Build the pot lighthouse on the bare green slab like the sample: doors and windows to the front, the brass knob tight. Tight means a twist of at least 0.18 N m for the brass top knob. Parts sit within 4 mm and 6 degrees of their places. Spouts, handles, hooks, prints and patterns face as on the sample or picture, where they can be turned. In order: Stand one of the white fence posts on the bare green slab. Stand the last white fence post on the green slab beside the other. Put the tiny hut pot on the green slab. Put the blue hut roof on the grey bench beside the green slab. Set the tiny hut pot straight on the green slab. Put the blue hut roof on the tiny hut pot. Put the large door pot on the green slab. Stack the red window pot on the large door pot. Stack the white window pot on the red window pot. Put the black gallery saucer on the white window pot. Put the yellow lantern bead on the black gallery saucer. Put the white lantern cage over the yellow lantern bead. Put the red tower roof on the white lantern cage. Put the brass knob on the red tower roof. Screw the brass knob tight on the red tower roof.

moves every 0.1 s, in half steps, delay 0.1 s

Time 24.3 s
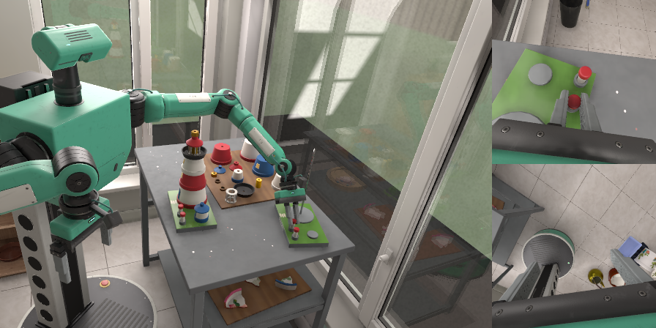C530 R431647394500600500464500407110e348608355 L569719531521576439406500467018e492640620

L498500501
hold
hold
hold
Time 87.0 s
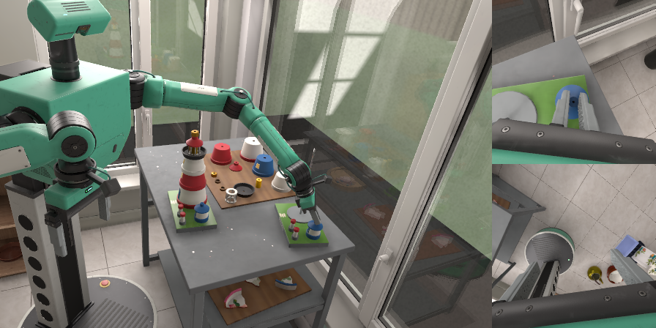C530 R431629394500600500464500407110e348590355 L589710526550586491482500402014e502628596

hold
L497500502501500502513
hold
hold
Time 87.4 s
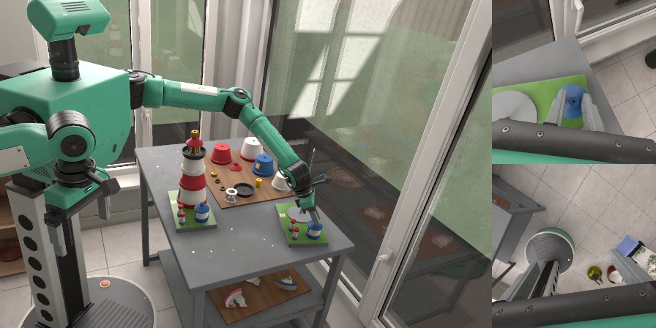C530 R431629394500600500464500407110e348590355 L589711527550586491482500402027e502628595

hold
L494486502
L490466503499500498500
L475450506499500496540
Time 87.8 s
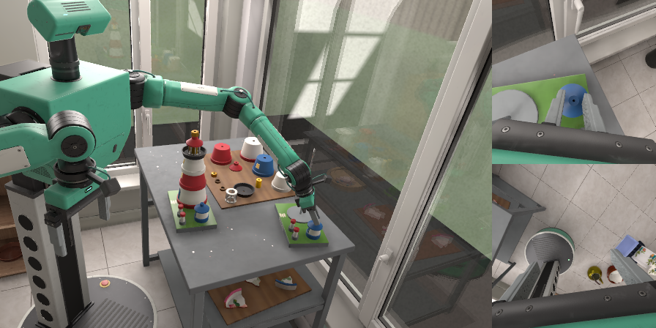C530 R431629394500600500464500407110e348590355 L588708527550586491482500402027e502627597

L448448511500498497540
L424456519500498497540
L409462526498498497540
L404468535498496497526e465480574
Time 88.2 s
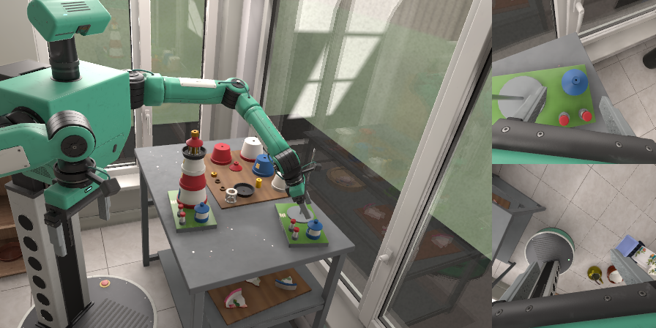C530 R431629394500600500464500407110e348590355 L574698530552585491484500401103e497622610

L404472545499496496500e463480571
L409476556501496494500
L415482569499496496500
L427484583498496494500
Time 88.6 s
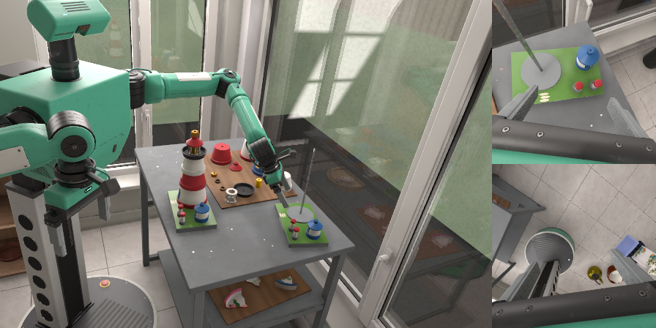C530 R431629394500600500464500407110e348590355 L555693542556582492487500401108e487619627

L440490593500494493500
L453496601500494493500
L465500607501496494500
L475504609501496494500
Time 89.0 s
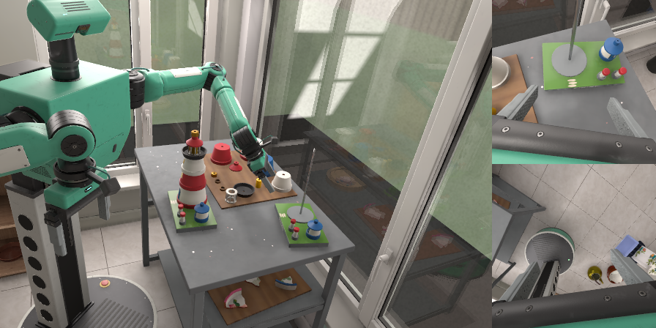C530 R431629394500600500464500407110e348590355 L545692563561579494490500400108e470619645

L484506608500494493500
L488508610500494493500
L488508610500496493500
L486508611500496493500
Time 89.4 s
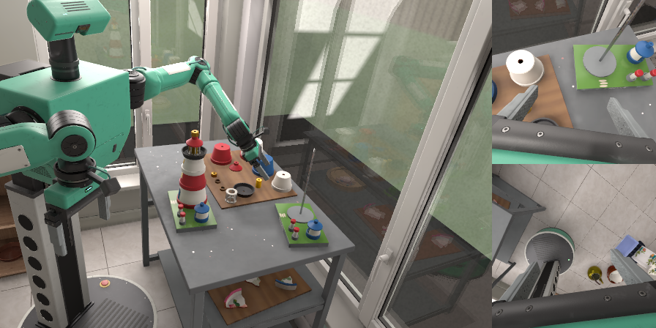C530 R431629394500600500464500407110e348590355 L542694586565576496494500400108e452618657

L488506610500494493500
L488506610500494493500e426492528
Re504502499 L488506610500494493500e426496525
L488508610500494493500e430496520
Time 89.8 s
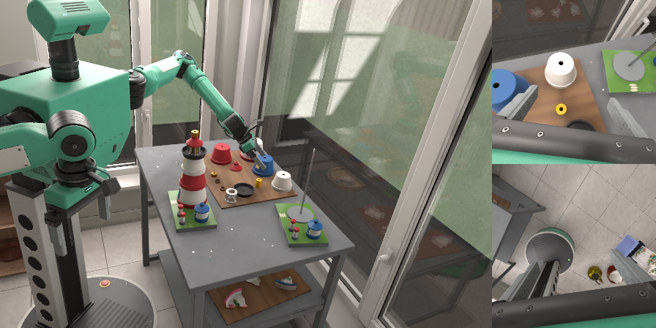C530 R431629394500600500464500407110e348590355 L539696610569573498498500400108e435616663

L488506610500494493500
L485508609500496493500
L486506608501496492500
L488506610501494492500
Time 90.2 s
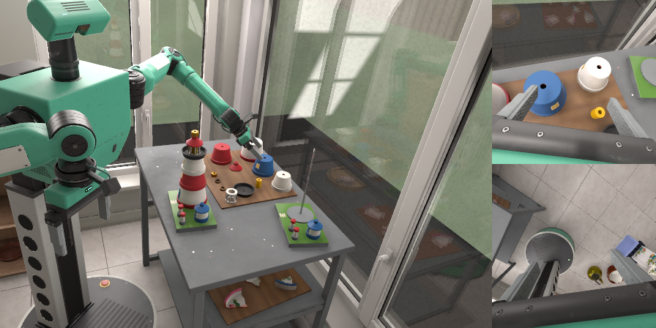C530 R431629394500600500464500407110e348590355 L537698633573569501501500400108e422614666

L488506610501494492500
L488506610500494493500
L486506611501494494500
L486506608501496494500
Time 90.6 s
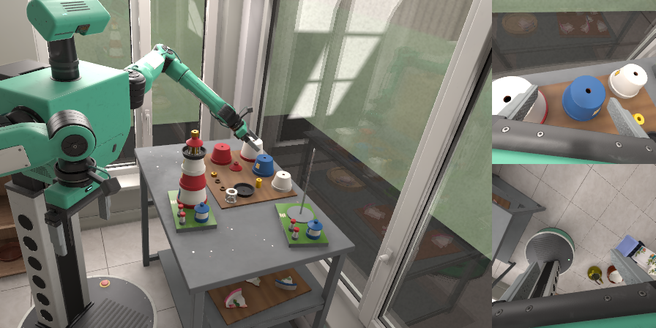C530 R431629394500600500464500407110e348590355 L535699657576565504505500400108e416613667

L487504602501496492500e484508502
L489504588501496492500e484514502
L491502567501496494500e493506500
L492500546e500502500
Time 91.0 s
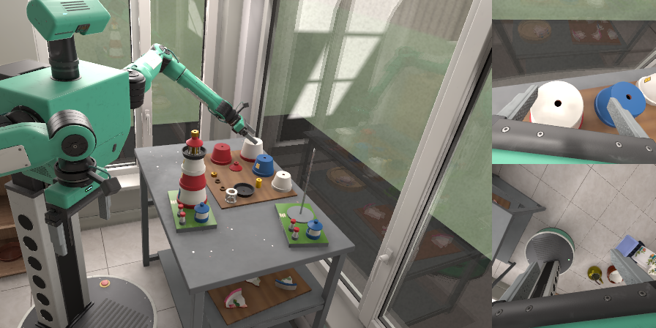C530 R431629395500600500464500407110e348590355 L533701676579561506508500400108e413613667

Le500502500
L498498504
hold
hold
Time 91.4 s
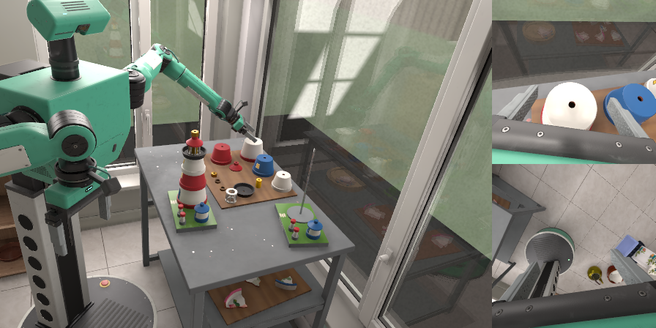C530 R431629394500600500464500407110e348590355 L532701679579561506508500400108e413613667

hold
hold
L498496497e500500500
Le497498500
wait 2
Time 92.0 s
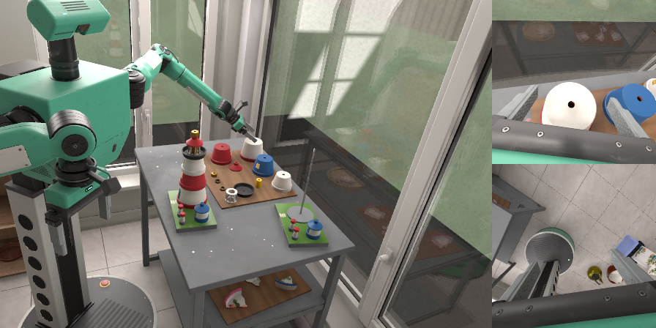C530 R431629394500600500464500407110e348590355 L532701678579561506508500400108e413614667

hold
L504514502
L511530502
L514538499
